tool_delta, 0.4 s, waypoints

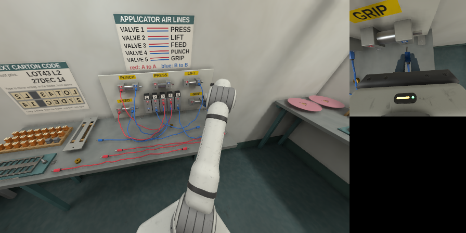R 251 499 827, -22 87 44, 97 15 19, 14. Base. Head -29 37. Camera 601, 0 60 80, 100 0 0

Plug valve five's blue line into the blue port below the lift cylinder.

R517500510501500500487 B500500500
